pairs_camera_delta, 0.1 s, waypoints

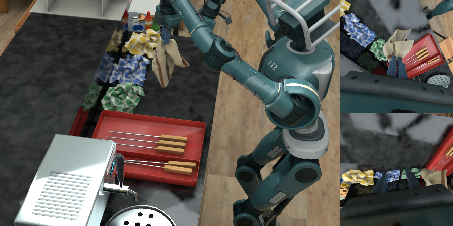R 104 -297 2052, -39 76 52, 15 61 -78, 47. L -16 -269 1863, -10 77 63, 47 60 -65, 4. Base. Camera 1359, 1 -74 -67

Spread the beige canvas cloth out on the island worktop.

R: position x=-10 y=+12 z=-21 rotation rx=-1.2 ry=-7.9 rz=+2.3 | L: position x=-8 y=+2 z=+1 rotation rx=+0.3 ry=-7.8 rz=-6.4 grip=+1 | base forward=+0 left=+0 turn_left=+0.0
